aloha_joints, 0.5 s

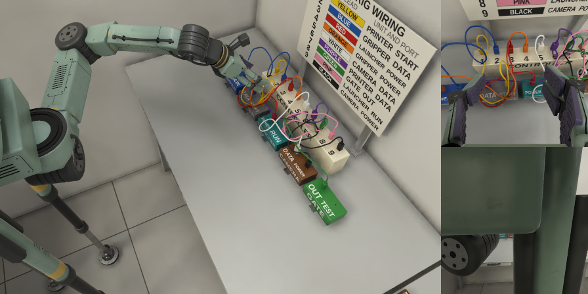R joints -72 95 73 119 -69 -69 134, 805 81 214, 74 -5 -68, -8 -100 -1, 84. Torso joints 593. Base. Camera 394 -541 896, 25 52 -82, 90 -43 0
[-1.265, 1.657, 1.267, 2.069, -1.210, -1.197, 2.332, 0.70, 0.593, 0.000, 0.000, 0.000]

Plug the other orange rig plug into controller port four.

[-1.743, 1.462, 1.224, 2.383, -1.270, -0.951, 2.613, 0.91, 0.592, 0.000, 0.000, 0.000]
